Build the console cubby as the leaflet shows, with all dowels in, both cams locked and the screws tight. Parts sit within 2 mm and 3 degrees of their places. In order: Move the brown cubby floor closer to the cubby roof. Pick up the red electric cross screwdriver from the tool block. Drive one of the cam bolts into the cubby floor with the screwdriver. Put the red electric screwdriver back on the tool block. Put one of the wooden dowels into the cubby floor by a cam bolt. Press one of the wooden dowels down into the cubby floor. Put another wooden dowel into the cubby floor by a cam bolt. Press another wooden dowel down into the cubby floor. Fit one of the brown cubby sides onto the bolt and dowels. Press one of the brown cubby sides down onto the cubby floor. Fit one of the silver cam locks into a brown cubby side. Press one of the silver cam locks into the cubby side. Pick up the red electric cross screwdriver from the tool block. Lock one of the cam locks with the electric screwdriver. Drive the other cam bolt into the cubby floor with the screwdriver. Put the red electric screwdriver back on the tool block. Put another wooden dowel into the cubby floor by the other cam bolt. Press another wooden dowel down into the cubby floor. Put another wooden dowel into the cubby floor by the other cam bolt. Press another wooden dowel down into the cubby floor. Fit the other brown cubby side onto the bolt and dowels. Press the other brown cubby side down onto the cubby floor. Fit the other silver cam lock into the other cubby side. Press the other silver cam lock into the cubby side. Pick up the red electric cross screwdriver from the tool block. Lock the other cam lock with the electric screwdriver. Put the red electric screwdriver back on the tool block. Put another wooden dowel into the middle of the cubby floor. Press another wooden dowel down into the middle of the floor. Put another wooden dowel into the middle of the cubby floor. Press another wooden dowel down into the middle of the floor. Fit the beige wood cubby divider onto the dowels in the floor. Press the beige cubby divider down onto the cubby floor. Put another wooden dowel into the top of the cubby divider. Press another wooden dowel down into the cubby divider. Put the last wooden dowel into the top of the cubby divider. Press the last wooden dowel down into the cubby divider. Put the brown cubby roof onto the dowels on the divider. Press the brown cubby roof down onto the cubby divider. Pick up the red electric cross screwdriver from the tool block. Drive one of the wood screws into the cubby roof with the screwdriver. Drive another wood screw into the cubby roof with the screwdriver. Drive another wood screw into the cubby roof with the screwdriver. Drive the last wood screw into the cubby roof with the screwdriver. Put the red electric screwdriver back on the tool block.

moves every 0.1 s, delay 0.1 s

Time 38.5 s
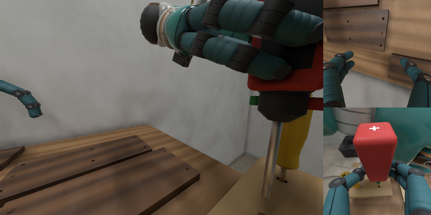C508 R524492274548551428417500445035t500474645i512526647m488527646e568454334 L407518310527594519422533447101t500559645i512442647m488442647e390433229

hold
R495498505501503500500 L499500499
R489496511502506501500 L497500498
R477494515504511501500 L494500496
R464492515506516501500 L492500494
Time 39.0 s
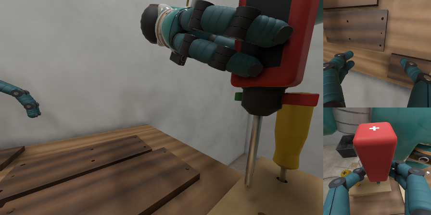C508 R521491277543553426413500450035t500474645i512526647m488527646e568453334 L406517309527594519422533447101t500559645i512442647m488442647e390433229

R453491511507520501500 L489501492
R446491506507522501500e483489501 L486501490
R443492502506523502500 L483500488
R443493498505524502500 L481500487
R443494495504524502500 L479500485
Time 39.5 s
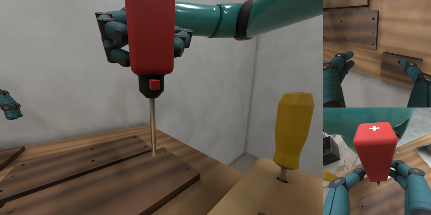C508 R493486281511562422401502487035t500474645i512526647m488527646e561450334 L399518304527594519422533447101t500559645i512442647m488442647e387434224

R443494494503524502500 L478500485
R443495492502524502500 L477500484e489509483
R442495491501525502500e478506502 L477500484e489510483
R443495490500525503500 L477500484
R443494489498525503500 L477499485
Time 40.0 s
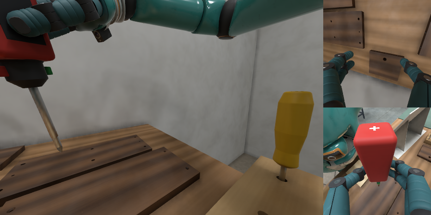C508 R460483278476565428405500532035t500474645i512526647m488527646e549448335 L386517296527594519422533447101t500559645i512442647m488442647e382437215

R444495489497524503500 L478500484
R444496488497524504500e472485492 L478500484
R443496487496524505500e471480489 L477500484
R444495486496523505500e468474484 L477500485
R444496486495523505500t500535483i500469487m500469488e464468477 L479501485
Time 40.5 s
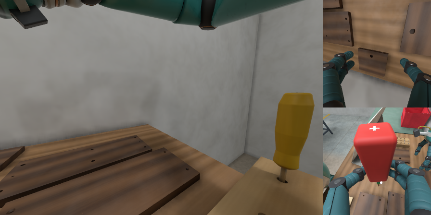C508 R428482272443558442428498570035t500474645i512526647m488527646e533443332 L373518287527594519422533447101t500559645i512442647m488442647e379439208

R444496486494521505500e459465469 L480500486
R444496486496514504500e456477469 L483500487
R444495487499507503500 L486500490
R449496488500503502500 L489500493
R457497490 L492500495
